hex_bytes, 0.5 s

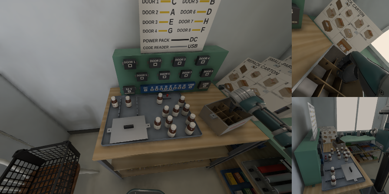R 551 497 396, 8 100 3, 91 -9 41, 0, tips 14 40 123, 23 53 125, 5 52 125, -10 43 56, -22 42 51. Base. Camera 580, 0 69 73, 100 0 0

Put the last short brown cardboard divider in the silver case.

8017F688F800800800FFF800800800800800800800800800800800800800800800800800800
